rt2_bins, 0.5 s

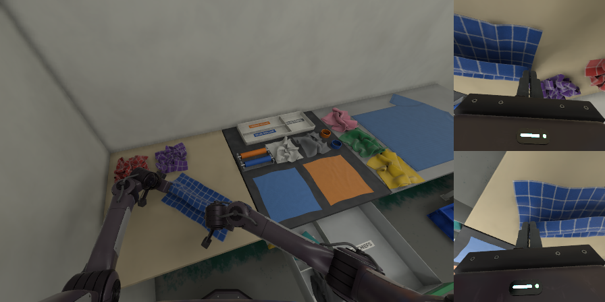R 425 14 880, 30 -9 -95, 40 92 4, 2. L 586 278 880, 39 -12 -91, 40 91 5, 2. Base. Head 0 49. Camera 134 2 1640, 66 0 -75, 0 -100 0

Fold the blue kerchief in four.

0 110 139 100 130 137 128 248 110 139 100 131 142 129 247 128 128 128 128 128
